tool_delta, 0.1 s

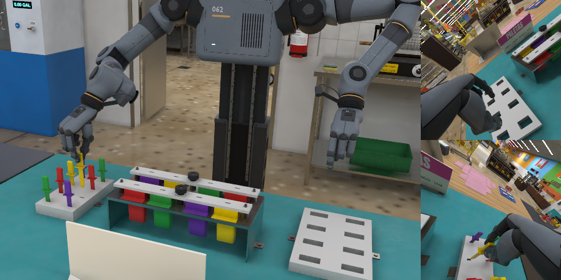R -338 465 1081, 0 100 0, -69 0 -72, 0, tips 16 36 123, 24 54 125, 6 44 66, -13 40 59. L 338 425 1024, 0 100 -1, 32 1 95, 26, tips 17 -17 123, 26 -76 125, 6 -43 74, -13 -40 67. Base. Camera 622, 1 35 94, 100 -4 0

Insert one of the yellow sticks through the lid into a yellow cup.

R520494452500500500500t503510497i499489496m500500498r500501499 L500500500500500500501t500500500i499500500m500500499r500500500 B500500500
